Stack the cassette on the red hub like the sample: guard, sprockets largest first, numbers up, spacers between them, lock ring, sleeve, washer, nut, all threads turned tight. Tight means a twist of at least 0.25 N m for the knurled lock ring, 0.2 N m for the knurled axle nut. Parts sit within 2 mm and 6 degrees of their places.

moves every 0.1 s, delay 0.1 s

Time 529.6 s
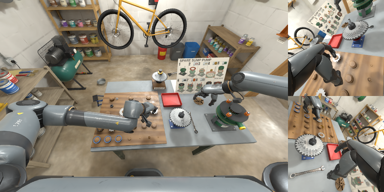C551 R588624344500600500420500561050t516501624i528591625m506544575r487540566e624536254 L501645325500600499439499421030t517485609i527422610m506456575r487460567e397578288 E500550

L451523496501495500500e470492470
L451523496501494500500e474491471
L453522496500494500500e477493470
L454521497500495501500
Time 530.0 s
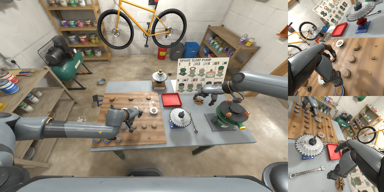C551 R587624344500600500420500561050t516501624i528591625m506544575r487540566e624536254 L480655324500600500446500416030t517486609i527422610m506456575r487460567e384575274 E500550

L462518498501496501500
L471514498501497500500
L484507499500498500500
L496502499
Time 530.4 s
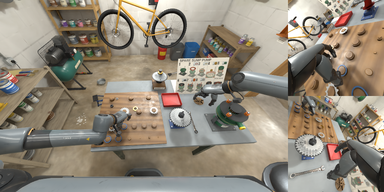C550 R588624344500600500420500561050t516501624i528591625m506544575r487540566e624536254 L465662323500600500450500413030t517486609i527422610m506456575r487460567e380573266 E500550

hold
hold
L500500500
hold
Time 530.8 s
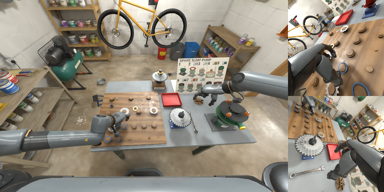C551 R587624344500600500420500561050t516501624i528591625m506544575r487540566e624536254 L465662323500600500451500413030t517486609i527422610m506456575r487460567e380573266 E500550

L500504500
L500511501
L500516501
L500516501
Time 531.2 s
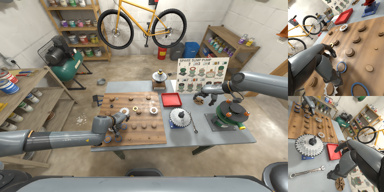C551 R587624344500600500420500561050t516501624i528591625m506544575r487540566e624536254 L465666323500600500451500413030t517486609i527422610m506456575r487460567e381576266 E500550

L500514500
L500510500
L500508500
L499508500
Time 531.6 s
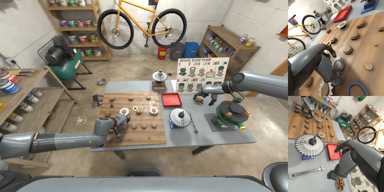C551 R588624344500600500420500561050t516501624i528591625m506544575r487540566e624536254 L465671323500600500451500413030t517486609i527422610m506456575r487460567e382580266 E500550

L500506500
hold
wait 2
Lt500495498i499505499
hold
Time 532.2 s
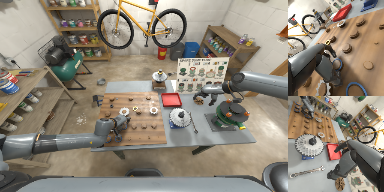C551 R588624344500600500420500561050t516501624i528591625m506544575r487540566e624536254 L465673323500600500451500413030t517486609i527422610m506456575r487460567e382581266 E500550

Lt500496499
Lt500496500i499505500
Lt500498500i499505500
Lt500501500i499505500
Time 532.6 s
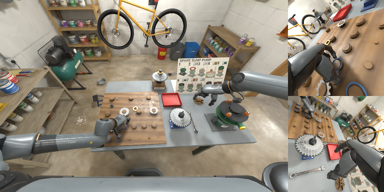C551 R588624344500600500420500561050t516501624i528591625m506544575r487540566e624536254 L465673323500600500451500413022t517481608i526428609m506456575r487460567e382581266 E500550

Lt500500499i500501499
Lt501496499i500502498m500500498r500500498
Li500502499m500500497r500500497
Li500503499
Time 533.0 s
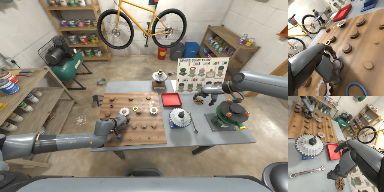C551 R587624344500600500420500561050t516501624i528591625m506544575r487540566e624536254 L465673323500600500451500413021t517481607i526429608m506456573r487460565e382581266 E500550

Lm500500497r500500497
Li500504499m500500497r500500497
Lm500500497
L500498500
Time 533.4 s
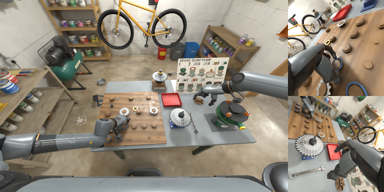C550 R588624344500600500420500561050t516501624i528591625m506544575r487540566e624536254 L465673323500600500451500413021t517480608i526429609m506456570r487460562e382581266 E500550

L500495500t500497499m500500498r500499499
L500491500e498492503
L500488500
L503484500
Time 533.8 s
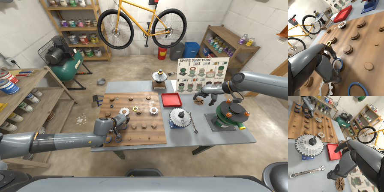C551 R587624344500600500420500561050t516501624i528591625m506544575r487540566e624536254 L465669323500600500451500413020t517480608i526429609m506456568r487459561e381578266 E500550

L508479501500501500500
L518476501500502499500
L530477502501503499500
L540477503501504499500e514505522
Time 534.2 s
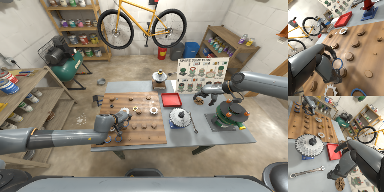C550 R588624344500600500420500561050t516501624i528591625m506544575r487540566e624536254 L472659324501600501448501414020t517480608i526429609m506456568r487459561e383576270 E500550

L545476503502504499500e518507526
L546476503502504499500e521508527
L546477503501504499500e523508527
L545476503501504499500e526507527
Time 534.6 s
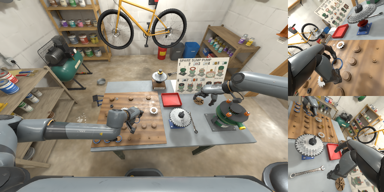C551 R587624344500600500420500561050t516501624i528591625m506544575r487540566e624536254 L492649325503600503443504418020t517480608i526429609m506456568r487459561e391579282 E500550

L545476503502505499500e528506526
L546476503502505498500e530504526
L546476503502504498500e532501526
L546477503502504499500
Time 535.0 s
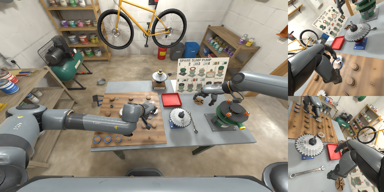C551 R587624344500600500420500561050t516501624i528591625m506544575r487540566e624536254 L512639326505600505438507422020t517480608i526429609m506456568r487459561e405581294 E500550

L546478503502504499500
L547480503502505498500
L548482503502505498500e540498518
L549487503502504498500e543497516
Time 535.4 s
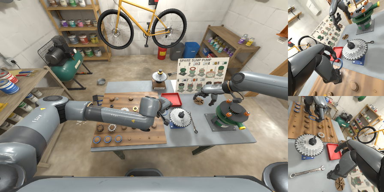C551 R588624344500600500420500561050t516501624i528591625m506544575r487540566e624536254 L533630328507599507432510427020t517479608i526429609m506456568r487459561e422581303 E500550

L549494504502504498500
L546499503502505498500
L539503502501504499500
L528508502501503499500
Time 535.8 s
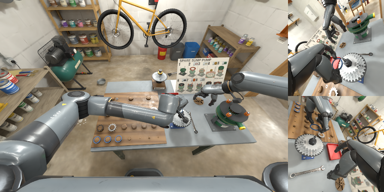C551 R587625344500600500420500561050t516501624i528591625m506544575r487540566e623536254 L553629329509599509428512432020t517479608i526429609m506456568r487459561e440581306 E500550

L515515501
L505519501e506508496
L501521501e502508496
L500516500e500506497
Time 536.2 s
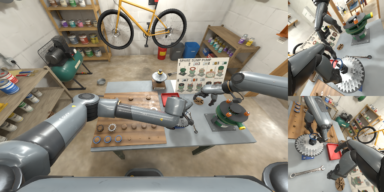C551 R587624344500600500420500561050t516501624i528591625m506544575r487540566e624536254 L558637330510599509427513433020t517479608i526429609m506456568r487459561e445584305 E500550

L499508499
hold
hold
L500500500
L499503501498500500500
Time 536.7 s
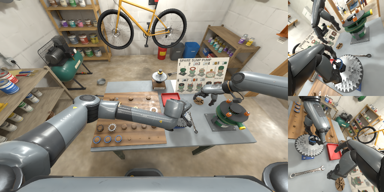C551 R587624344500600500420500561050t516501624i528591625m506544575r487540566e624536254 L558639329510599509427514433020t517479608i526429609m506456568r487459561e444585304 E500550

L498507501495500499500
L498508501495500499500
L499506501497500500500
L500503500
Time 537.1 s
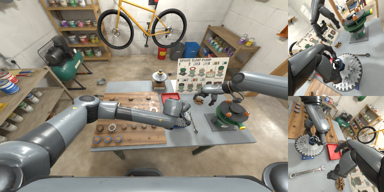C551 R587624344500600500420500561050t516501624i528591625m506544575r487540566e624536254 L557641330510599504427510432020t517479608i526429609m506456568r487459561e444586304 E500550

L500502500
L501501500
L501500501
L501500501
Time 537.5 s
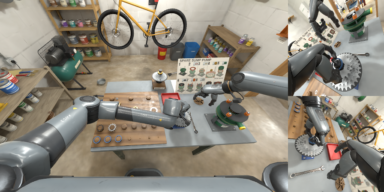C551 R587624344500600500420500561050t516501624i528591625m506544575r487540566e624536254 L558642330510599503427510432020t517479608i526429609m506456568r487459561e445586304 E500550

L501501501498500502500
L501502501497500503500t501497499m500500499r500500498
L501502501497500504500t501495499i499505499m500499498r500499498
L500502501496500504500
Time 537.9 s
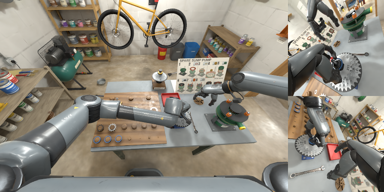C550 R588624344500600500420500561050t516501624i528591625m506544575r487540566e624536254 L558643330507600500427505432020t517479608i526430609m506456567r487459560e447584305 E500550

L500501501495500505500t501494498i500506498m500499498r500499498
L500502501496500504500
L500503500498500502500
L500504500499500501500
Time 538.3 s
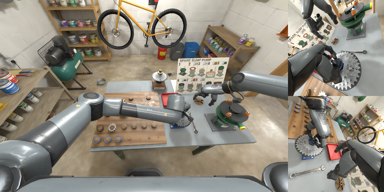C551 R587624344500600500420500561050t516501624i528591625m506544575r487540566e624536254 L558644330501600494427497432020t517479608i526430609m506455565r486457558e449582305 E500550

Lm500500499r500500499
hold
hold
L500504500
L500508500
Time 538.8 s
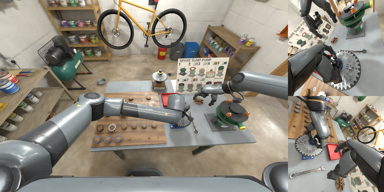C551 R587624344500600500420500561050t516501624i528591625m506544575r487540566e624536254 L558645330501600494427496432020t517479608i526430609m506455564r486458557e450583305 E500550

L500507500
hold
hold
Lt501497499i500503499
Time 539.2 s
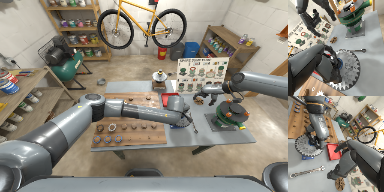C550 R588624344500600500420500561050t516501624i528591625m506544575r487540566e624536254 L558647330501600494427496432021t517479608i526430609m506455564r486458557e450584305 E500550

Lt500501500i500501500
Li500499500
Lt500502500i500498500
Lt500503500i500497500
Lt500503500i500496500
Lt500504500i500493500m500501504r500501504
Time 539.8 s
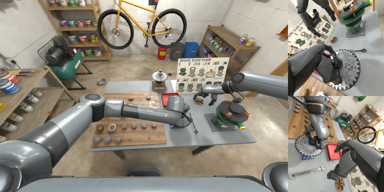C551 R587624344500600500420500561050t516501624i528591625m506544575r487540566e624536254 L558647330501600494427496432025t517482608i526428608m506455564r486458557e450584305 E500550

Li500493501m500501507r500502506
Li500494501m500501507r500502507
Li500496501m500500506r500501505
L500500500m500500503r500500504
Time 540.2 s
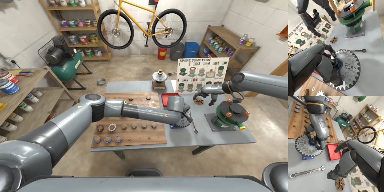C550 R588624344500600500420500561050t516501624i528591625m506544575r487540566e624536254 L558647330501600494427496432030t517485608i527421609m506456571r487460564e450584305 E500550

Lm500500503
L500494500m500499504r500500502
L500482500i500500501m500499504
L500472500i500502500m500500502e498484508
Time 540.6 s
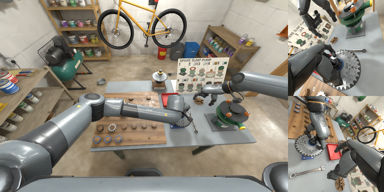C551 R587624344500600500420500561050t516501624i528591625m506544575r487540566e624536254 L558643330501600494427496432031t517485608i527420609m506456576r487460567e449582305 E500550

L500467499i500503500
L500467500m500500499
L500469499m500500499
L500477500
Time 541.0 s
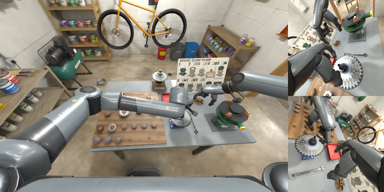C551 R588624344500600500420500561050t516501624i528591625m506544575r487540566e624536254 L558629330501600494427496432030t517485608i527422609m506456575r487460567e448576308 E500550

L500490500
L500498500
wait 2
Lt500500501i500499502
Lt500504507i500493509
Lt500513513i501483514
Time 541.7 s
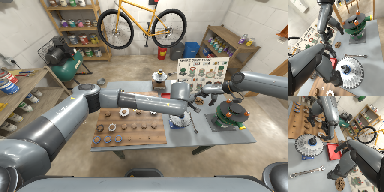C551 R587624344500600500420500561050t516501624i528591625m506544575r487540566e624536254 L558627330500600494427496432030t517485609i527422611m506456575r487460567e448574309 E500550

Lt500523513i502478512
Lt500523507
hold
Li500496499
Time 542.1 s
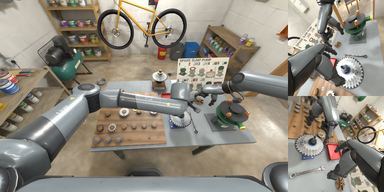C551 R587624344500600500420500561050t516501624i528591625m506544575r487540566e624536254 L558627330500600494427496432066t516510623i529398625m506456575r487460567e448574309 E500550

hold
hold
L488500502t500495501i499507501
L475500505t500490501i499511501
L463502509501500500500t500488501i499511500
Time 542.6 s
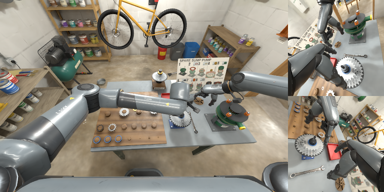C551 R587625344500600500420500561050t516501624i528591625m506544575r487540566e623536254 L554627331500600494427496432065t517510623i528400625m506456575r487460567e443575309 E500550

L455504511t500487501i499511500e458497497
L451509511501501501500t500494501i500504501e456496494
L451513510t501483500i499516500m500500497r500500498e457499490
L452516510500501500500t500496500i500504500m500500499r500500501e458500487
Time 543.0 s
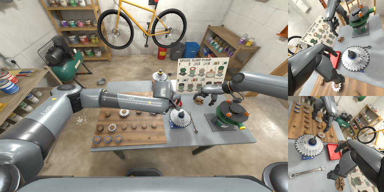C551 R588624344500600500420500561050t516501624i528591625m506544575r487540566e624536254 L535630335500600496426497432047t517497624i527411626m506456575r487460567e424574306 E500550

L452517511500501500500m500500501r500500501e460499485
L452518511m500500502r500500501e463497484
L452518511501501501500m500500501
L452518511
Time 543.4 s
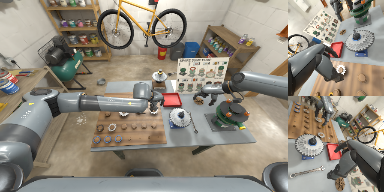C551 R587624344500600500420500561050t516501624i528591625m506544575r487540566e624536254 L514637340500600496426498433041t517493624i527415625m506456575r487460567e408573299 E500550

L452518511
L453518510501501500500
L452519510
L452518510e479488484
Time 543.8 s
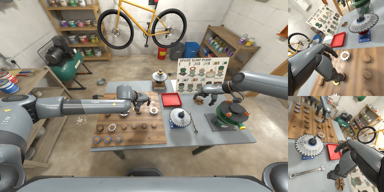C551 R587624344500600500420500561050t516501624i528591625m506544575r487540566e624536254 L493645345500600498425499434041t517493624i527415625m506456575r487460567e395571290 E500550

L452518511501500500500e482487486
L454517511501501500500
L456516510
L463513509
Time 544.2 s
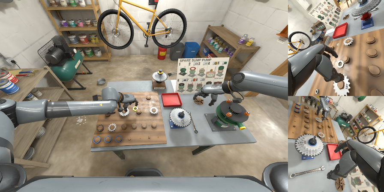C551 R588624344500600500420500561050t516501624i528591625m506544575r487540566e624536254 L472653350500600499424500435041t517493624i527415625m506456575r487460567e388566285 E500550

L472510507501500500500
L485505503
hold
L500500500
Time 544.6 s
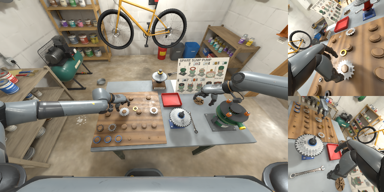C551 R588624344500600500420500561050t516501624i528591625m506544575r487540566e624536254 L462656352500600500424500435041t517493624i527415625m506456575r487460567e387564283 E500550

hold
L501501500
L501508499
L501514498
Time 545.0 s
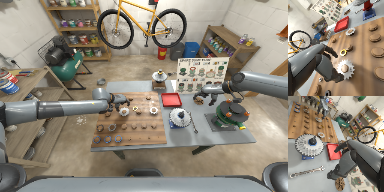C551 R587624344500600500420500561050t516501624i528591625m506544575r487540566e624536254 L462657352500600500424500435041t517493624i527415625m506456575r487460567e387565283 E500550

L501516497
L500514498
L500512499
L500509500
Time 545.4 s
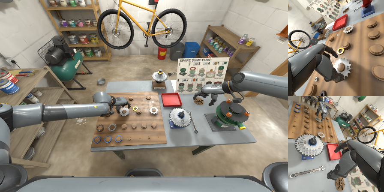C551 R587624344500600500420500561050t516501624i528591625m506544575r487540566e624536254 L463664351500600500424500435041t517493624i527415625m506456575r487460567e388570283 E500550

L500508499
L500507500
L500504500
Lt500498500i500503500
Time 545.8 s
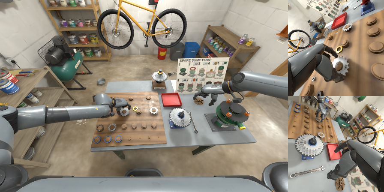C550 R588624344500600500420500561050t516501624i528591625m506544575r487540566e624536254 L463666352500600500424500435042t517494624i527415625m506456575r487460567e389571283 E500550

Lt500494500i499507500m500500497r500500498
Lr500500497
Lt501493500i500507500m500500497r500500497
Lt501492500i500508499m500500497r500500497
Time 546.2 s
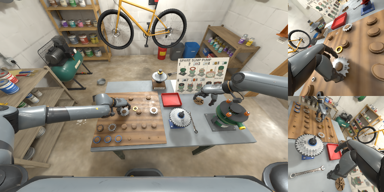C550 R587624344500600500420500561050t516501624i528591625m506544575r487540566e624536254 L463666352500600500424500435038t516491624i527418625m506456572r487460564e389571283 E500550

Lt501491500i499509499m500500497r500500497
Lt501490499m500500497r500500497
Lt501489499i499509499m500500497
Lt501488499i499510499m500500497r500499498
Lt501487499i499511499r500499498
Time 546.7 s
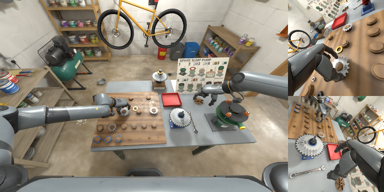C550 R587624344500600500420500561050t516501624i528591625m506544575r487540566e624536255 L463666352500600501424501435036t516490623i527420625m506456568r487460561e389571283 E500550

Lt501486499i499512498m500500498
L499499500t502485499i499513498m500499498r500499498
L499495500t502484499i499514498
L500489500
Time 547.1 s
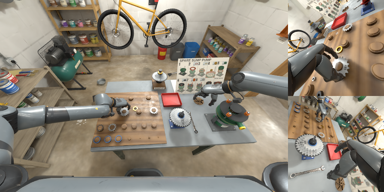C551 R587624344500600500420500561050t516501624i528591625m506544575r487540566e624536254 L463665351500600500424500435036t515490623i527420625m506455565r487458558e389571283 E500550

L501484499t502484499m500500499r500499499
L507479498
L514476497
L523477495501500499500
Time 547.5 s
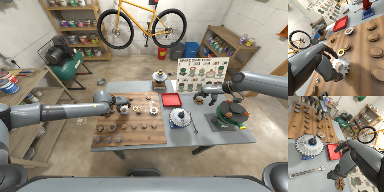C550 R588624344500600500420500561050t516501624i528591625m506544575r487540566e624536254 L466657351500600500424500435036t515490624i527420625m506455564r486457557e387567283 E500550

L530481493
L533484492501500499500
L534482492e508505508
L533482492501500499500e509504509
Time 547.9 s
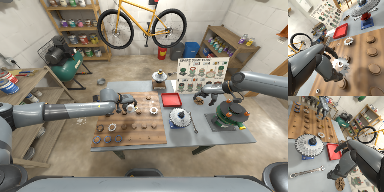C551 R588624344500600500420500561050t516501624i528591625m506544575r487540566e624536254 L479649347502600502424502435036t515490624i527420625m506455564r486457557e390569285 E500550

L534483492501500498500e510506509
L533484492501500498500
L533483493501500498500
L533483493501500498500
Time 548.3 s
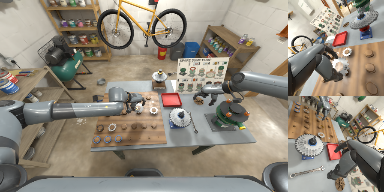C551 R587624344500600500420500561050t516501624i528591625m506544575r487540566e624536254 L494641344504600503424505435036t515490624i527420625m506455564r486457557e395572289 E500550

L533483492501500499500
L534483492502500499500
L534482492
L533483492501500499500e520503514
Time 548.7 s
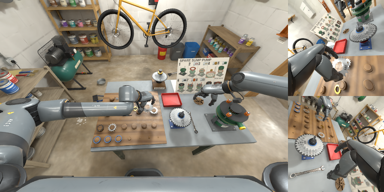C551 R587624344500600500420500561050t516501624i528591625m506544575r487540566e624536254 L509634341506600505424508435036t515490624i527420625m506455564r486457557e402576294 E500550

L533483492501500498500e521502514
L533485492501500498500
L534486492501500498500
L535488492502500499500
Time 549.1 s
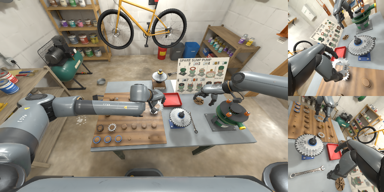C551 R588624344500600500420500561050t516501624i528591625m506544575r487540566e624536254 L524627337508599507425511435036t515490624i527420625m506455564r486457557e412577300 E500550

L536490492502500499500
L536492491
L537495491501500498500e532503509
L536498491
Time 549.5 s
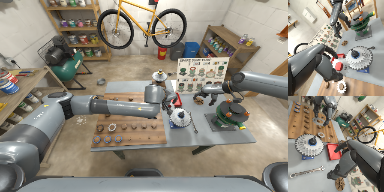C551 R587624344500600500420500561050t516501624i528591625m506544575r487540566e624536254 L540624334510599508425513435036t515490624i527420625m506455564r486457557e426580304 E500550

L536500492501500499500
L534503492502500498500
L531506492
L520512495
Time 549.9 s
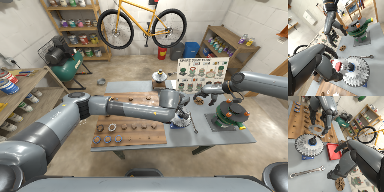C551 R587624344500600500420500561050t516501624i528591625m506544575r487540566e624536254 L555625330511599510425515436036t515490624i527420625m506455564r486457557e440583305 E500550

L510517498
L503521499
L500520499
L499512500
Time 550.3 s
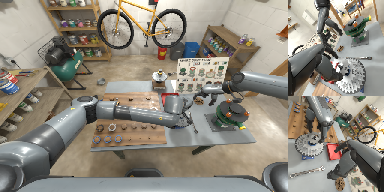C551 R587624344500600500420500561050t516501624i528591625m506544575r487540566e624536254 L558634329512599510425515436036t515490624i527420625m506455564r486457557e443587303 E500550

hold
hold
hold
L499503499497499498500e496501499
L499507499494498496500
